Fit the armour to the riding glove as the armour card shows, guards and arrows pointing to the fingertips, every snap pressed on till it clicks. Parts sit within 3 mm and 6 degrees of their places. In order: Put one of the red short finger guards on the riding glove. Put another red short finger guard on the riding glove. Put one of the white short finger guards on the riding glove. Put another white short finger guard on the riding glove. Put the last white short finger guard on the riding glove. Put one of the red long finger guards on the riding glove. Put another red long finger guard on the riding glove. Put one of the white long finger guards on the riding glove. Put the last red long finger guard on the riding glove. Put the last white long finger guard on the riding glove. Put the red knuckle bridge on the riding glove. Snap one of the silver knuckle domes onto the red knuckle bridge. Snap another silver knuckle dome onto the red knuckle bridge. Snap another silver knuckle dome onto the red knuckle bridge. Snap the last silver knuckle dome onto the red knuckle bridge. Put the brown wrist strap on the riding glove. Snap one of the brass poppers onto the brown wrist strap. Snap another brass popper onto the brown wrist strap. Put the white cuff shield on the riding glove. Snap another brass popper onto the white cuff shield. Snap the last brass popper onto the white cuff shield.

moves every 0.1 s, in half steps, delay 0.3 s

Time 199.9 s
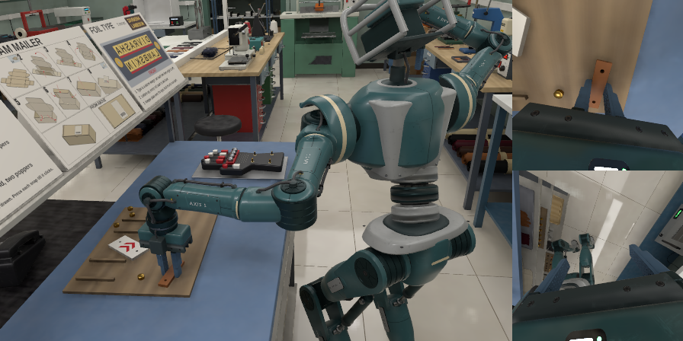C526 R628586615499600500590500543110e692566596 L440662447500600500596500471023e513605425

L505430531500498500500e494482500
L514436563e484482503
L520456595498498499500e474492509
L527476620498498499500
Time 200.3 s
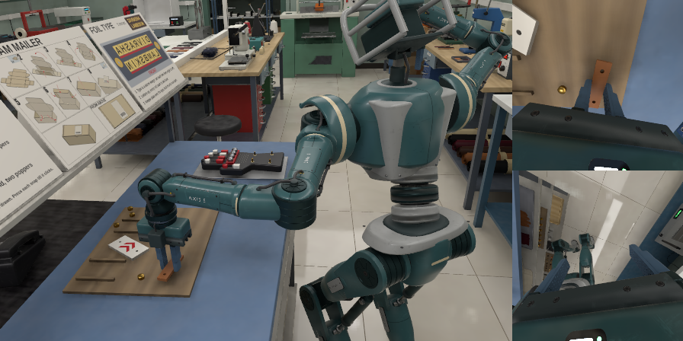C526 R628586615499600500590500543110e692567596 L440656448500600500596500471023e512604425

L530492631500496500500
L534500637
L534500637503496499500e433498531
L536500637e423502543
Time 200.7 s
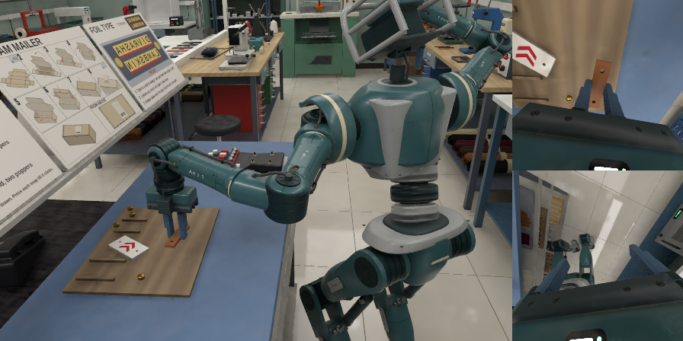C526 R628586615499600501590500543110e692566596 L444646462500600499596500473023e508602426

L539502636500496500500e415500555
L539500634
L541502635502498501500
L542500633502498501500
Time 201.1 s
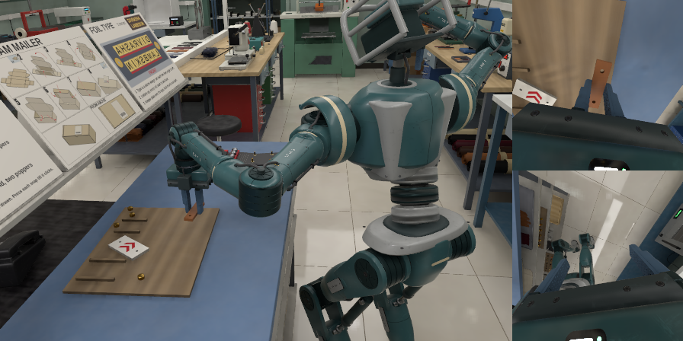C526 R628586615499600500590500543110e692567596 L452646494500600499597500475023e494601433

L544500633502496501500
L546500634
L546500632503496499500
L548500633
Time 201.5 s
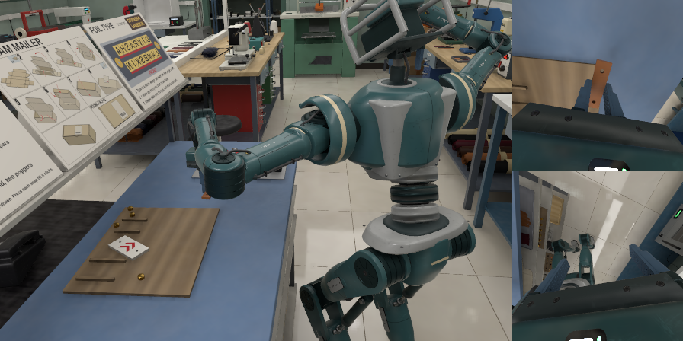C526 R628586615499600501590500543110e692566596 L461646522500600499597500477023e475598449

L549500631500496500500
L551500631e475486645
L551500630502496501500
L549498623
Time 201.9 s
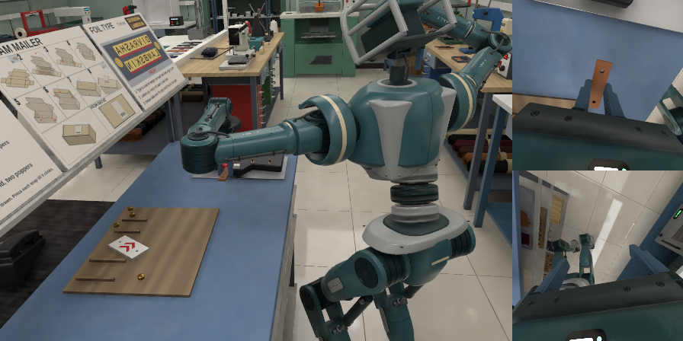C526 R628586615499600501590500543110e692566596 L471646550500600500598500479023e461595476

L548500612502496501500
L544500600
L538502585502498501500
L527504565502498501500
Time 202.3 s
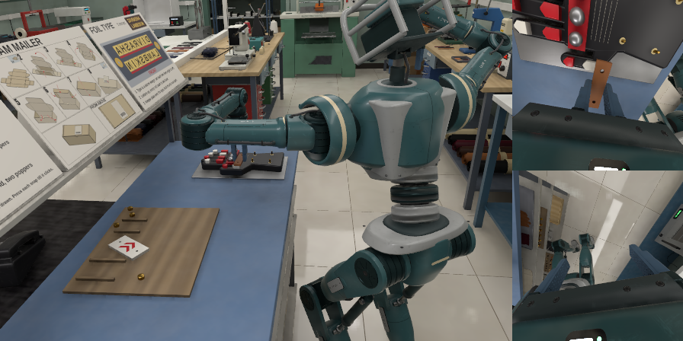C526 R628586615499600501590500543110e692566596 L482646576500600499598500482023e458593505

L520506550502496501500e518492548
L513508531e512496529
L507510517
L502512507
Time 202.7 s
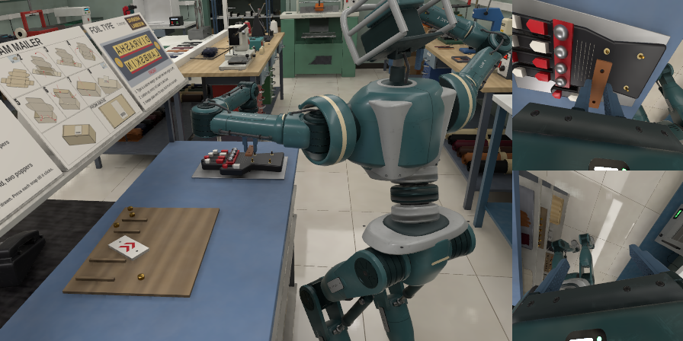C526 R628586615499600501590500543110e692566596 L490646594500600499599500484023e462593525

L499510502
L500506500
hold
hold
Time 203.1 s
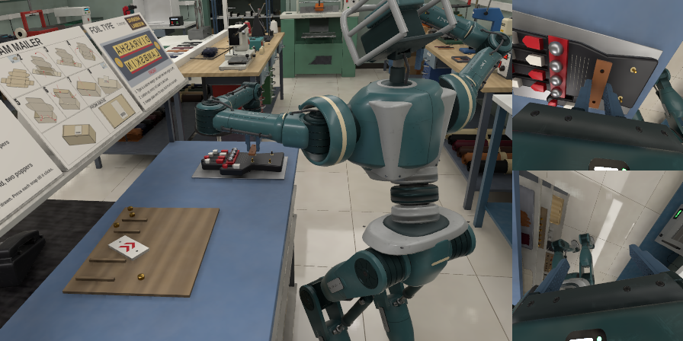C526 R628586615499600501590500544110e692567596 L492648599500600500599500485023e464593529

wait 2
L500502500
L499508497501500498500
L499512497
L501512498501500498500
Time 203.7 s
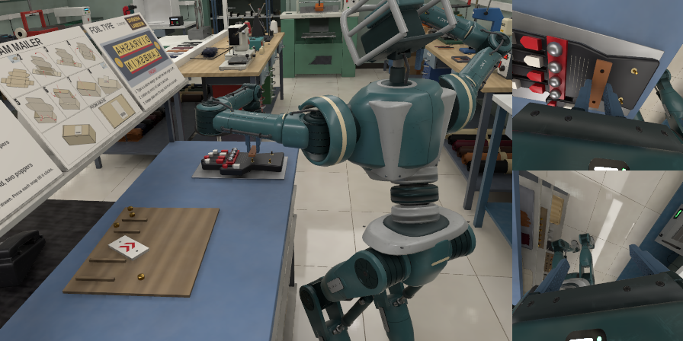C526 R628586615499600500590500543110e692567596 L492649599500600500599500485023e464593529

L500510500
L500512500
L500512500
L500512500
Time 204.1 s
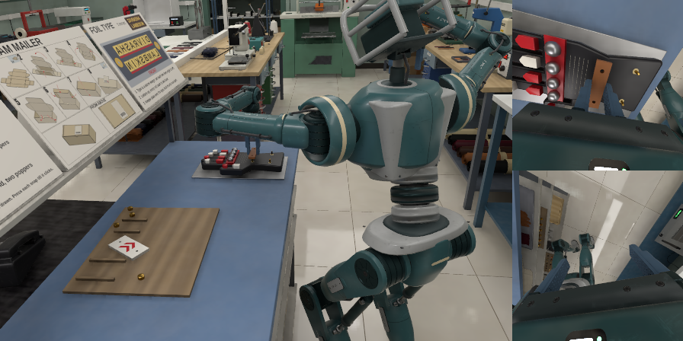C526 R628586615499600500590500543110e692567596 L492651599501600500599499485023e463594529

L500512500
L500512500
L500512500
L500508500
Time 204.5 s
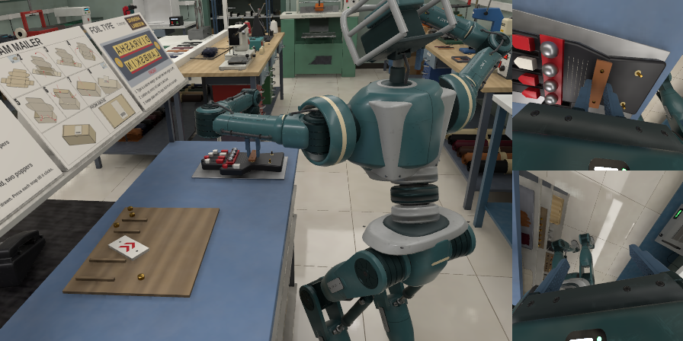C526 R628586615499600500590500543110e692567596 L492654599501600500599499485023e463595529

hold
hold
L501504498498500499510
L501504498498500499506
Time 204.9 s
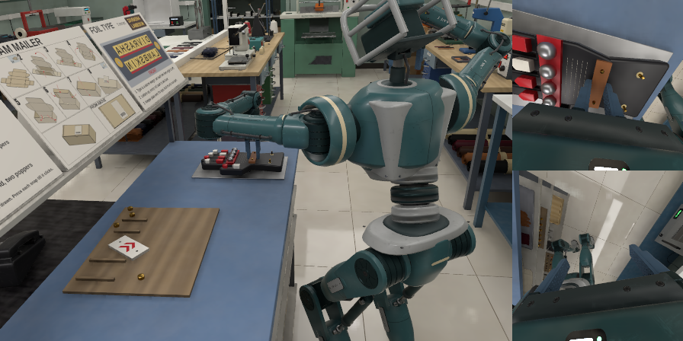C526 R628586615499600501590500544110e692567596 L492655599501600501599499485023e463596529

L500504500
hold
L500502500
L500490500
L495476496500502500500
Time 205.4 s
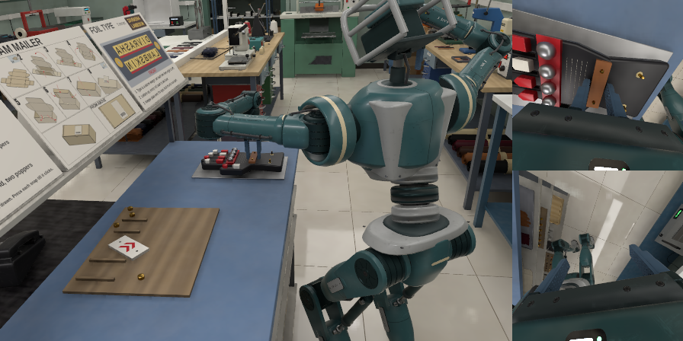C526 R628586615499600501590500544110e692567596 L492655599501600500599499485029e463596529

L478460485501510503500
L456456467500520506497
L430468448499530508500e481480441
L414484435499536510500
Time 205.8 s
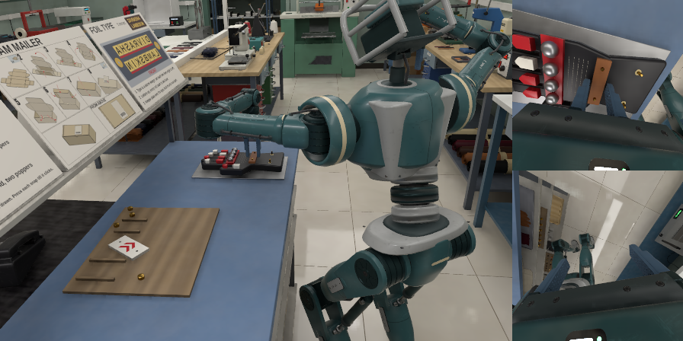C526 R628586615499600500590500543110e692567596 L491652598501600500599499484029e463595529

L402494425498540512500
L395498421496540511500
L393500420496540511500
L395500421494540511500
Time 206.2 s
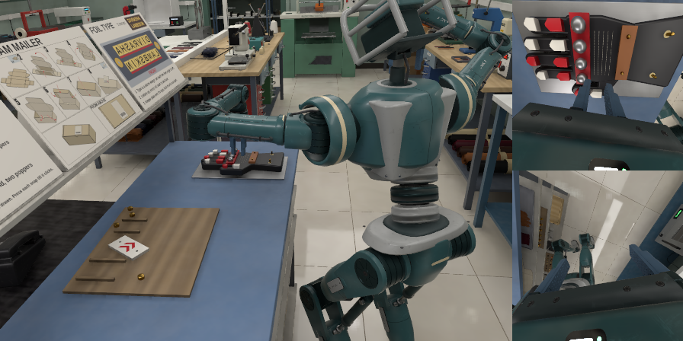C526 R628586615499600500590501543110e692567596 L476646587495600501592505462026e459592516

L395500421494540513500
L395500421494540513500
L393500420492540512500
L395500421492540512500
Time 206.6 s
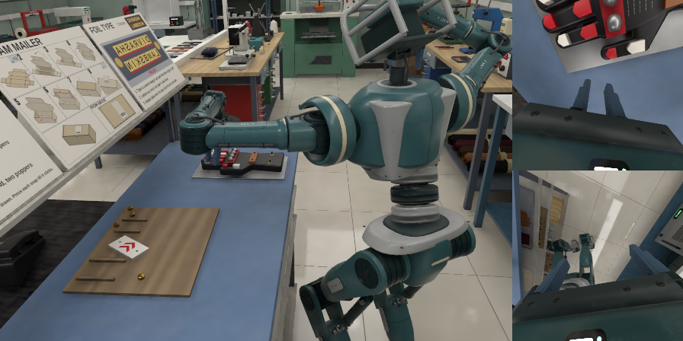C526 R628586615499600500590501543110e692567596 L456646572487599501579511440026e457594497

L395500421492540512500
L394500418490540512500
L393500420490540512500
L396502423489540513500
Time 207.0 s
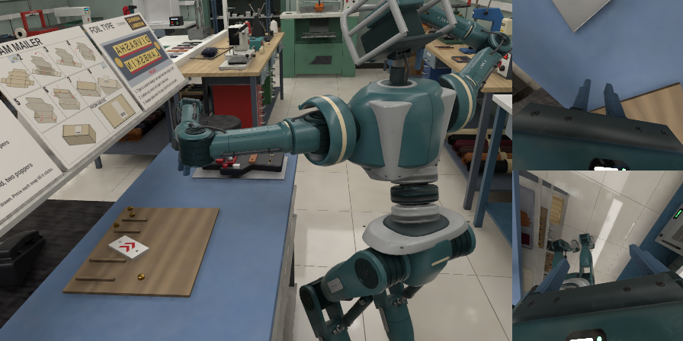C526 R628586615499600500590501543110e692567596 L432646554478598502555514417026e459595481

L402504425489538513500
L410510432488538513500
L429522446486538512500
L449532463486536512500
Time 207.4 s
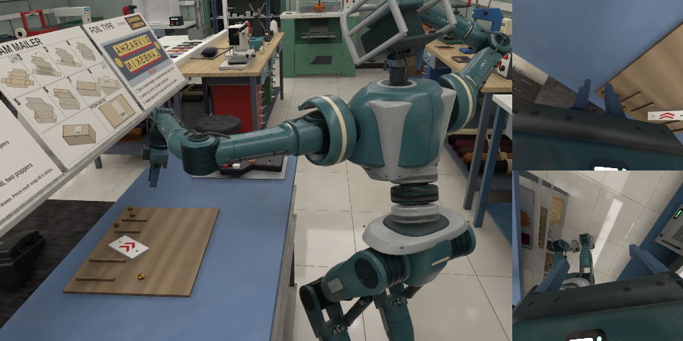C526 R628586615499600500590500543110e692567596 L409647537470595502528511405026e462596471

L471536480488530511500
L487532494493522508500
L498522499496512505500
L500512500
